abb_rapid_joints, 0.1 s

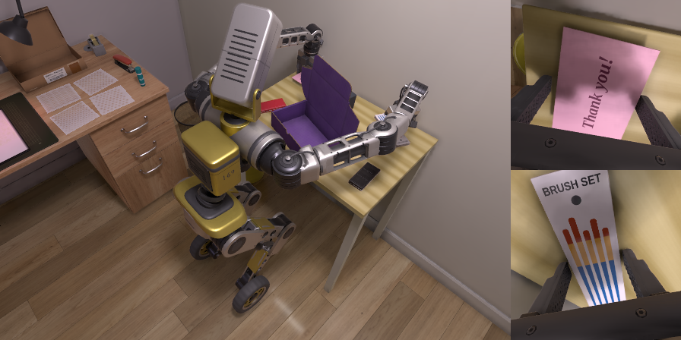R joints 98 26 -104 42 -68 80 -50, 625 -240 18, 9 18 -98, -90 43 0, 63. L joints 101 15 -117 36 -64 85 -163, 618 213 23, 0 0 -100, -1 -100 0, 102. Torso joints 244. Base. Camera -413 -624 940, 41 48 -77, 76 -65 -1
T_ROB_R: MoveAbsJ [97.6,25.8,-104.5,42.2,-68.4,80.2,-49.8], vmax, fine, tool0;
T_ROB_R: g_MoveTo 63.1;
T_ROB_L: MoveAbsJ [101.4,15.1,-117.0,36.3,-64.1,85.4,-163.0], vmax, fine, tool0;
T_ROB_L: g_MoveTo 102.0;
Set_torso [244.3];
Set_base [0.0,0.0,0.0];

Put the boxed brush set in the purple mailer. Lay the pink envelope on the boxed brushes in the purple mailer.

T_ROB_R: g_MoveTo 61.1;
T_ROB_L: g_MoveTo 100.1;
Set_base [-0.1,0.0,0.0];
